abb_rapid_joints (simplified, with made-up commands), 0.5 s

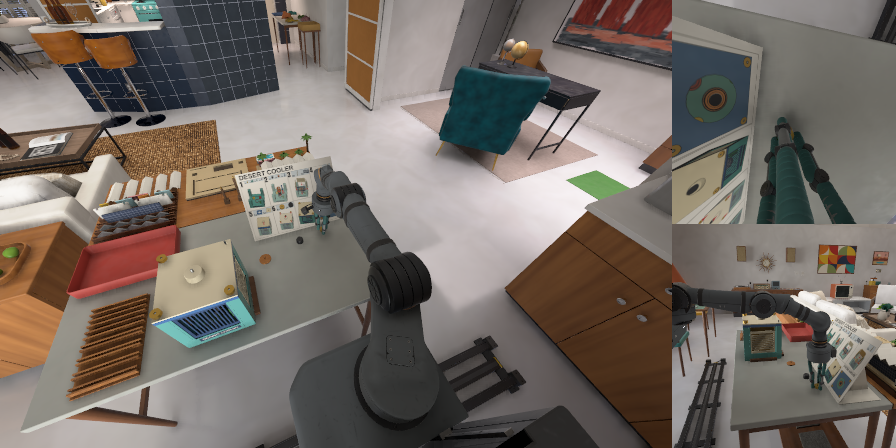R joints 28 -26 87 30 -15 71 14, 724 -79 28, 5 6 -100, -62 -78 -8, 25. Torso joints 821. Base. Camera 14 139 873, 62 -25 -74, -37 -93 0
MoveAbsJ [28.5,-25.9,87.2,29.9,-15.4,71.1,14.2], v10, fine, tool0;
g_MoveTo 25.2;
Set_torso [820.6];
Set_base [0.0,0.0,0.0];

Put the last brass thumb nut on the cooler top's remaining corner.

MoveAbsJ [34.9,-39.2,75.8,41.3,-16.7,71.0,-11.1], v150, fine, tool0;
g_MoveTo 0.1;
